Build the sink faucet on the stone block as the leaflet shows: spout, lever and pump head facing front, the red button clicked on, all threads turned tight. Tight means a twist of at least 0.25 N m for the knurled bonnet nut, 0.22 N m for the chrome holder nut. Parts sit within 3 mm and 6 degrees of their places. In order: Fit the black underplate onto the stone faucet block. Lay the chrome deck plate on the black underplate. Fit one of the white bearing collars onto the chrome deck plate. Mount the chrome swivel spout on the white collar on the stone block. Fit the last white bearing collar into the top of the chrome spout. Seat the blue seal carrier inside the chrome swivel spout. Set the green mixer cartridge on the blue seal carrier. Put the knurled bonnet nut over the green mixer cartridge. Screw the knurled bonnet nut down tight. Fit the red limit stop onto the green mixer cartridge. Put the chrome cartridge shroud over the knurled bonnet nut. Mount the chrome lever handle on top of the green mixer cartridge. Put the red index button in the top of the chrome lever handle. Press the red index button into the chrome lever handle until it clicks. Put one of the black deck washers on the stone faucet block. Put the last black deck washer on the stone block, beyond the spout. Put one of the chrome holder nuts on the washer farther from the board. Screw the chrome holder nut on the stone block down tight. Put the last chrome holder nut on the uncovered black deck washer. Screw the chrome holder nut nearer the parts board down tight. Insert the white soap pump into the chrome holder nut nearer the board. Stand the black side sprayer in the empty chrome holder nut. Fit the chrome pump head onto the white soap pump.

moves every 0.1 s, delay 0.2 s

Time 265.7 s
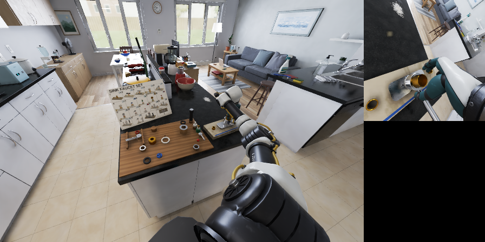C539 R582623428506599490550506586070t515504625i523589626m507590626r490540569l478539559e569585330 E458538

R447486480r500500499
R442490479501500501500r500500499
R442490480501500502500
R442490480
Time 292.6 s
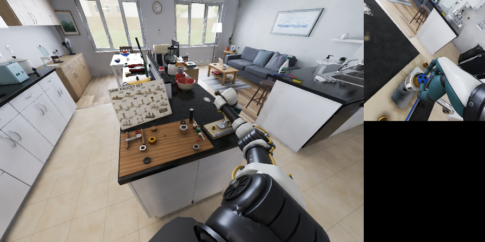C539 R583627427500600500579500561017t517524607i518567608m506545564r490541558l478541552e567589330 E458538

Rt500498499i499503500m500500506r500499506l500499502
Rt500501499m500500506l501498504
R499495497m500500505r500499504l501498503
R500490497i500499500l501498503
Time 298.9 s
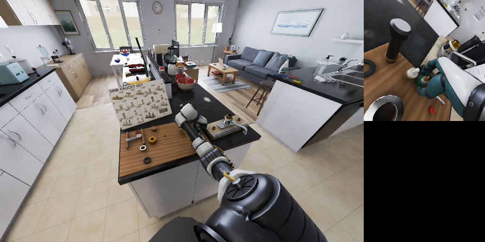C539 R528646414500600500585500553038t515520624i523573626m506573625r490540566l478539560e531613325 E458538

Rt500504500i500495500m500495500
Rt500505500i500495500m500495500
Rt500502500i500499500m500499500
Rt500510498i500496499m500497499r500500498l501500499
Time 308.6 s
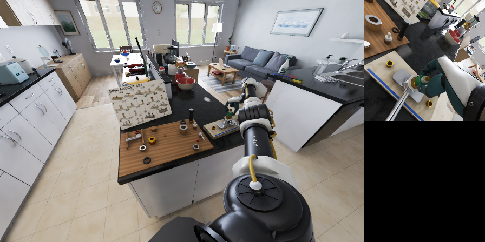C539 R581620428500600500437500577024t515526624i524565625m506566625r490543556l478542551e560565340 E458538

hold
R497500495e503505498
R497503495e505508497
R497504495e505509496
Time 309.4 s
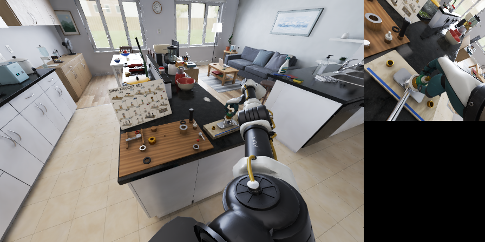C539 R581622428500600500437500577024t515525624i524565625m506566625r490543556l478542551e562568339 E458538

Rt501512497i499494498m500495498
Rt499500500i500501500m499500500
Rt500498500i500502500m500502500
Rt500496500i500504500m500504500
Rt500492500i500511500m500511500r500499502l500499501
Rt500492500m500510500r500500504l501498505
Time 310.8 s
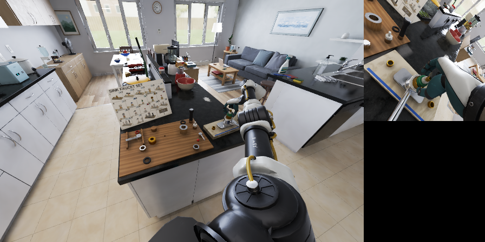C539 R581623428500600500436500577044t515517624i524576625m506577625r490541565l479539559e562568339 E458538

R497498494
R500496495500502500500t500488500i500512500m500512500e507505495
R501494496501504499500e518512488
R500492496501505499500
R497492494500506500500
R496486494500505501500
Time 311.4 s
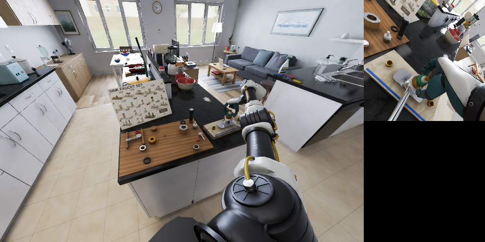C539 R581622428500600500439500579061t515509625i524585626m506585625r490541566l478539559e566571337 E458538

R497477495
R494469496
R488466497
R474473497500499500500
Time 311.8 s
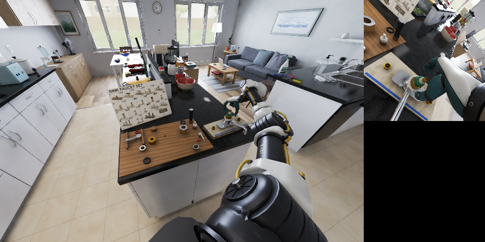C539 R580617428500600500443500582067t515505624i524588625m506588625r490541566l478539559e574571331 E458538

R457486497500498500500
R444496497500497500500
R440499498500497500500
R440499497
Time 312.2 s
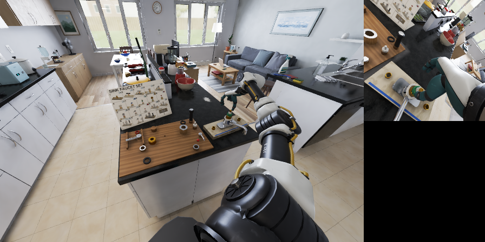C539 R571607428500600500442500582067t515505624i524588625m506588625r490541566l478539559e577568330 E458538

R441499496500498500500
R442499494500497500500
R441498492500497501500
R442498489500497501500
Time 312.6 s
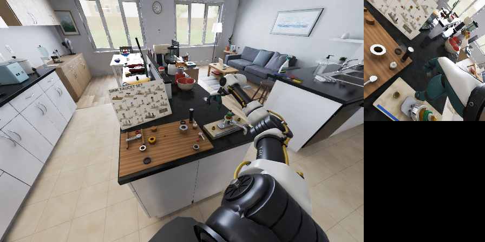C539 R548608427501600500440501580067t515505624i524588625m506588625r490541566l478539559e573576331 E458538

R442498487500497500500
R443498485500497500500
R443498484500498500500
R445499482500498500500
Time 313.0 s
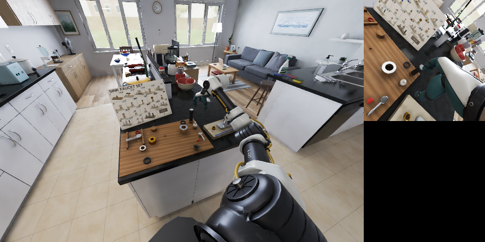C539 R524607424500600500436500577067t515505624i524588625m506588625r490541566l478539559e561586334 E458538

R445499481500497500500
R445500479500497500500
R445501478500497500500
R447506476500497500500
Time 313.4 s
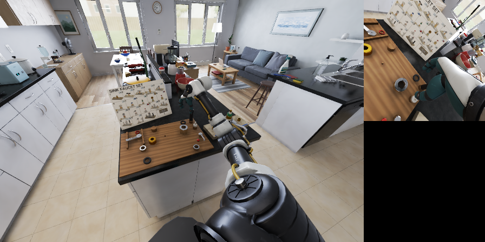C539 R501608417500600500434500575067t515505624i524588625m506588625r490541566l478539559e546596335 E458538

R449511475500497500500
R453518474
R457524473500498500500
R460530473500498500500
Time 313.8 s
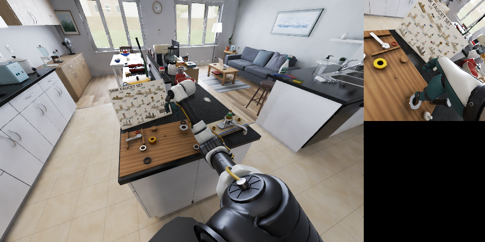C539 R480611408500600500431500572067t515505624i524588625m506588625r490541566l478539559e528604332 E458538

R462533473501498500500
R463533474501498500500
R464533474500498500500
R469528477500498500500
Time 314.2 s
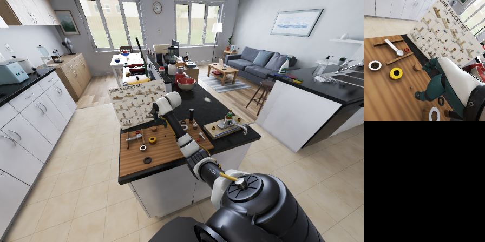C539 R463622398500600500429500570067t515505624i524588625m506588625r490541566l478539559e514614322 E458538

R477521482
R486512489500499500500
R494504495
hold
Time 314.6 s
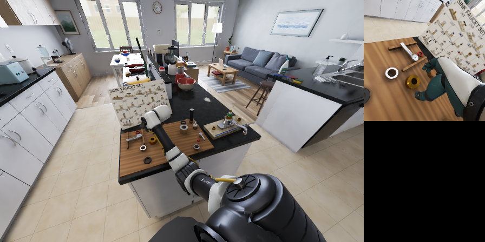C539 R451635390500600500427500569067t515505624i524588625m506588625r490541566l478539559e505620312 E458538

hold
R501507500
R502516501
R502521500
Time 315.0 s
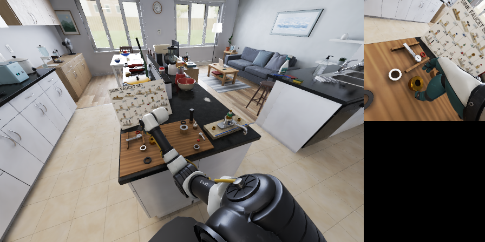C539 R449636389500600500427500568067t515505624i524588625m506588625r490541566l478539559e503620311 E458538

R501519499
R501516499
R500511499
R500504499
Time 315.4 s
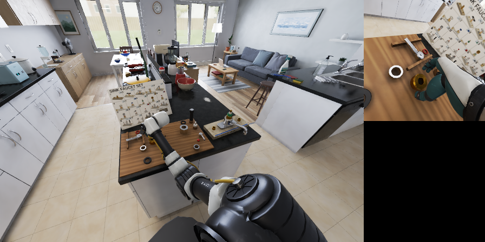C539 R450644389500600500427500568067t515505624i524588625m506588625r490541566l478539559e505622309 E458538

hold
hold
hold
Rt500506500i500495500m500495500
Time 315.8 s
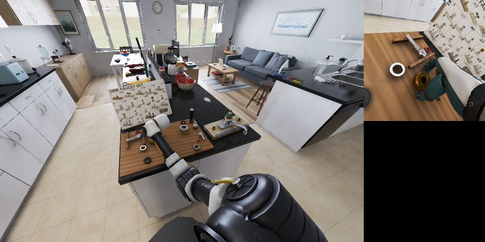C539 R450647390500600500427500568067t515505624i524588625m506588625r490541566l478539559e506623309 E458538

hold
Ri500495500m500495500
Rt500505500i500495500m500495500
Ri500495500m500495500
Rt500504500i500495500m500495500
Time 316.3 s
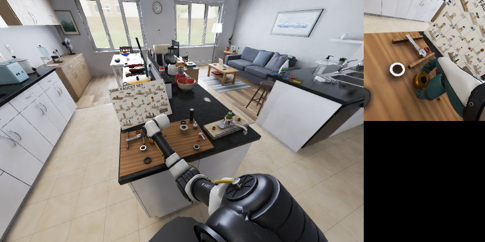C539 R450647390500600500427500568057t515511624i524583625m506583625r490541566l478539559e506623309 E458538

Rt500504500i500495500m500495500
Rt500504500i500495500m500495500
Rt500499500i500495500m500495500
Ri500499500m500495500
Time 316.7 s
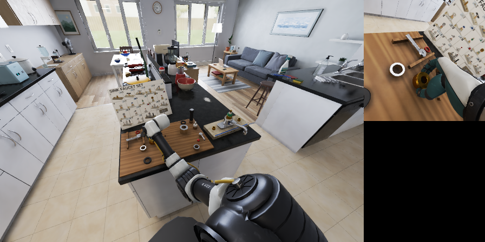C539 R450647390500600500427500568046t515515624i524576625m506577625r490541566l478539559e506623309 E458538

Rt500501500m501500500
Rt501514498i499496499m500497499r500500499l501501499
Rt502525495i499490498m500492497r500500497l501501497
Rt503530493i499486497m499487496
Ri499485497r500500497l501500497
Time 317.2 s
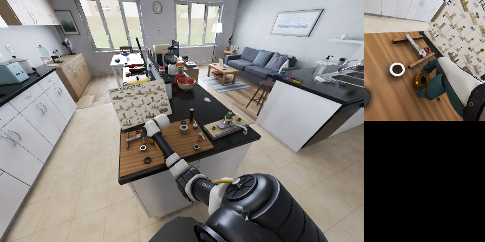C539 R450647390500600500427500568044t515515624i524575625m507574625r490541566l479539559e506623309 E458538

Rt503528493i498483497m499486496r500500497l500500498
Rl500500498
Rt503529493r500500497l500500498
hold
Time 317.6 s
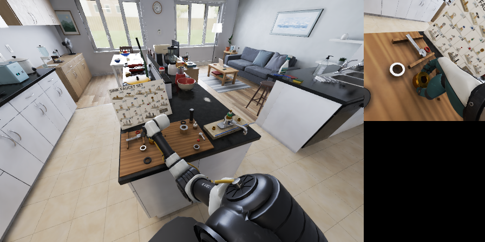C539 R450647390500600500427500568041t515518624i524574625m506573625r490541562l479539556e506623308 E458538

R500497499r500501497l500501498
R504487500500499500500
R510476502500498500500
R524470507501496501500t502529492r500501498l500501498
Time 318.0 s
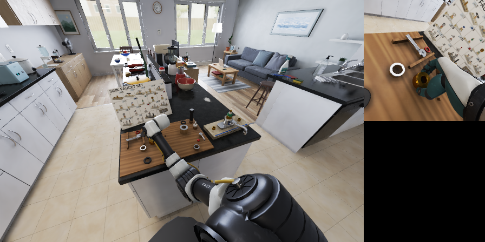C539 R450647389500600500427500568041t515517624i523574626m506573625r490541558l478540553e506623309 E458538

R539471512500494500500
R548473515500492500500
R549473516500492500500
R549473515500492500500
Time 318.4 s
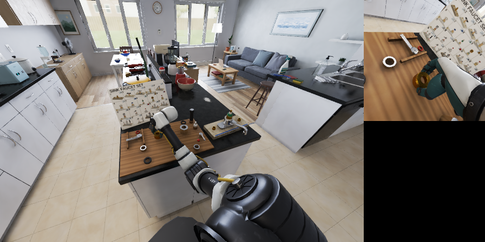C539 R461636393500600500423500563041t514517624i523574626m506573625r490542556l478541551e515621315 E458538

R548472515499492500500
R547473514499492500500
R544475514500492500500
R537479511500494500500
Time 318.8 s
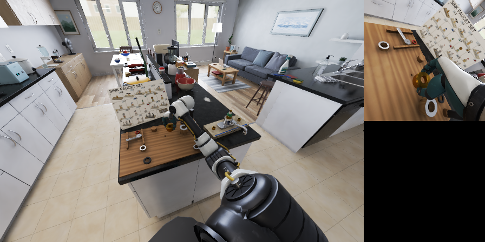C539 R481626400500600500416500554041t514518624i523574626m506573625r490542556l478541551e537612325 E458538

R526484507500496501500
R513491503
R504495501500499500500
R500498499
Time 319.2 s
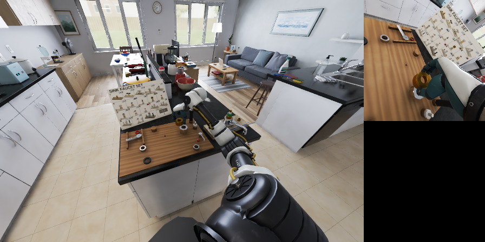C539 R494619404500600500412500547041t514518624i523574626m506573625r490542556l478541551e552601330 E458538

hold
hold
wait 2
B499496497
B497489493
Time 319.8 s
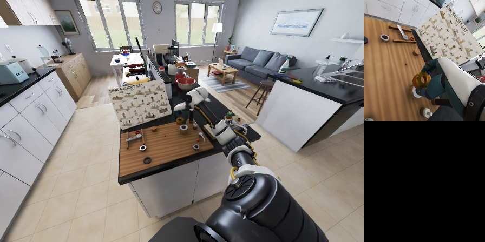C539 R495619405500600500412500547041t514518624i523574626m506573625r490542556l478541551e553600330 E458538

B494481488
B492474484
B490469480
B489465477
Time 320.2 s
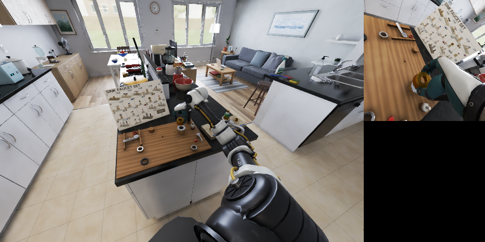C539 R496619405500600500412500547041t514518624i523574626m506573625r490542556l478541551e558599331 E458538

B488463475
B488463475
B488463476
B490466479
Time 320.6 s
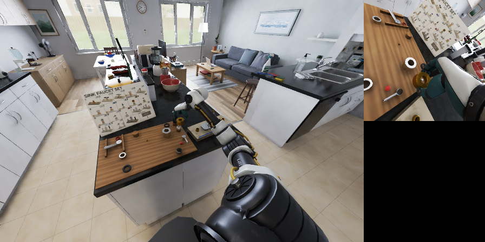C539 R495620405500600500412500547041t514518624i523574626m506573625r490542556l478541551e553599330 E458538

B491471481
B493477484
B495484489
B498492495
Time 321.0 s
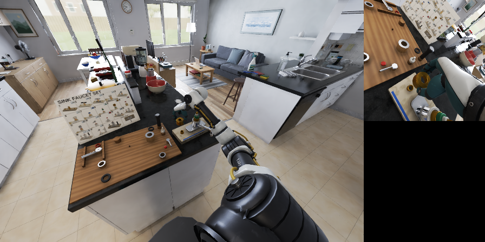C539 R494619404500600500412500547041t514518624i523574626m506573625r490542556l478541551e552600330 E458538

hold
hold
hold
hold
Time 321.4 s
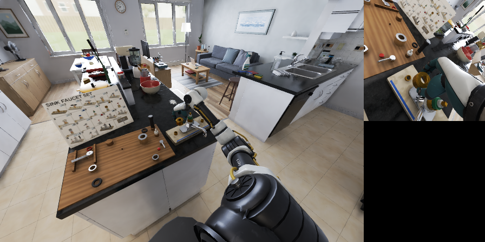C539 R494619404500600500412500547041t514518624i523574626m506573625r490542556l478541551e552600330 E458538

hold
hold
hold
hold
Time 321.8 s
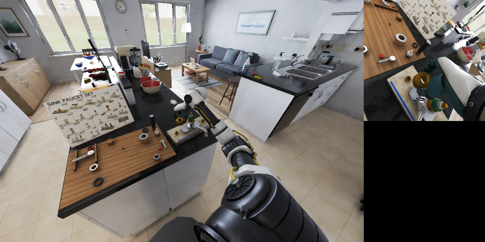C539 R495619405500600500412500547041t514518624i523574626m506573625r490542556l478541551e553600330 E458538

R500496499
R503486501500498500500
R507473505500495500500
R513460510500491500500
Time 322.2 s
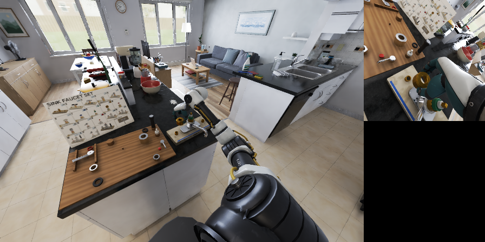C539 R495619405500600500412500547041t514518624i523574626m506573625r490542556l478541551e553600330 E458538

R518456514500487500500
R524469518500483500500
R527488521500481500500
R527501521500481500500
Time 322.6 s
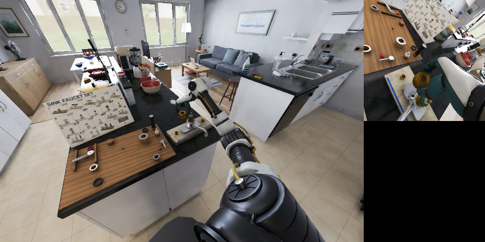C539 R501604410500600500406500533041t514518624i523574626m506573625r490542556l478541551e548589338 E458538

R523506518501483500500
R516508512501487499500
R508505504501493499500
hold
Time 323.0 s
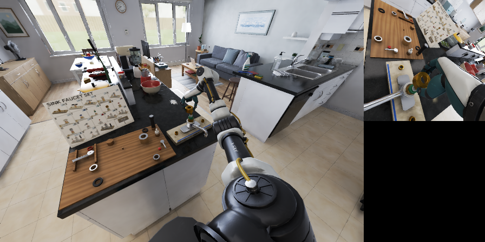C539 R510605418499600499401499512041t514518624i523574626m506573625r490542556l478541551e540581343 E458538

hold
R501497497
hold
R500505498
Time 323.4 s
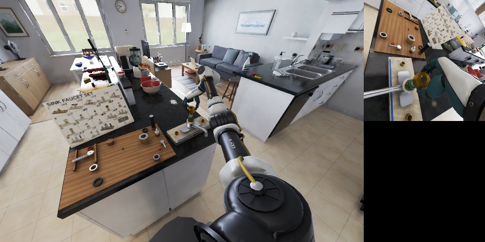C539 R512607420500600500400500505041t514518624i523574626m506573625r490542556l478541551e537578344 E458538

R500516497
R500524497
R501525497
R501520497
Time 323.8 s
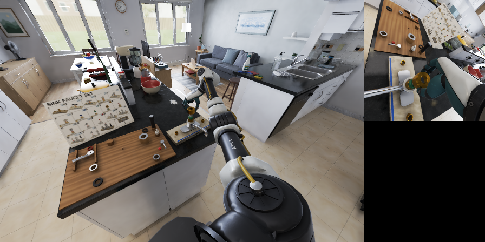C539 R512610420500600500400500505041t514518624i523574626m506573625r490542556l478541551e537579344 E458538

R500515497
R500509497
R500508497
R500504497
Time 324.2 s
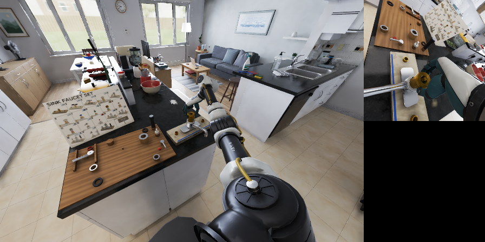C539 R513619420500600500400500506041t514518624i523574626m506573625r490542556l478541551e538582343 E458538

hold
hold
R500500499500512499500
R500500498500524499500
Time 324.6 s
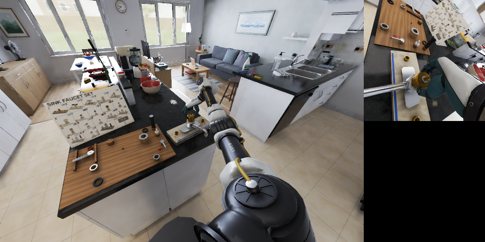C539 R513622420500600500400500505040t514518624i524574626m506573625r490542556l478541551e538583343 E458538

R501499498500534500500
R501500498500540500500
R500500498500545500500
R500499498500546500500
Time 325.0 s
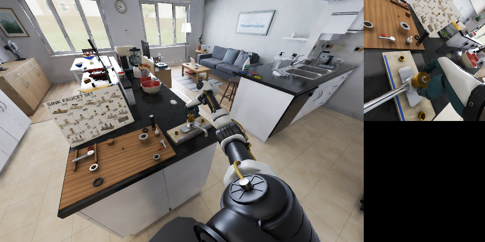C539 R513622420500600500408500539040t514518624i524574626m506573625r490542556l478541551e552592335 E458538

R499499498500546500500
R499500498500548500500
R499499498500551499500t504529493i498484496r500501499
R499499499500553499500
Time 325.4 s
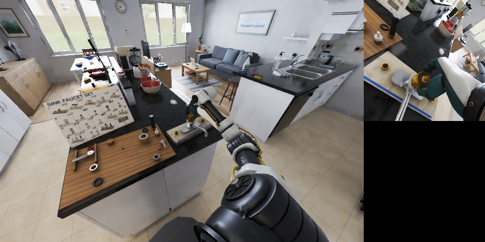C539 R513622420500600499443500582040t514518624i524574626m506573625r490542556l478541551e557597330 E458538

R499499499500553499500
R500499498500553499500
R500499498500553499500
R499499498500553499500
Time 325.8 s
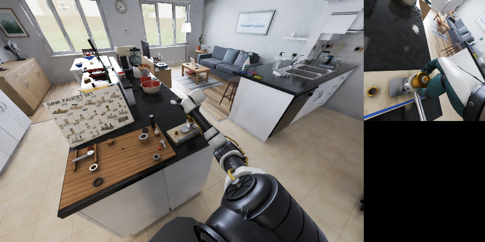C539 R513622420499600500511500599040t513517624i524573625m506572625r490543556l478541551e542607329 E458538

R499499498500552499500
R499499498500551499500t506530493
R499499498500547499500
R499498498500541499500
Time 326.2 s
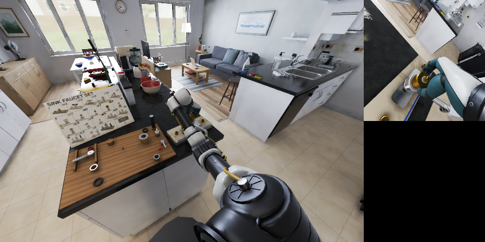C539 R514622420499600500580501560040t513517624i524573625m505572625r490543556l478541551e515601334 E458538

R499498499500534500500
R499498499500528500500
R499498499500517500500
hold
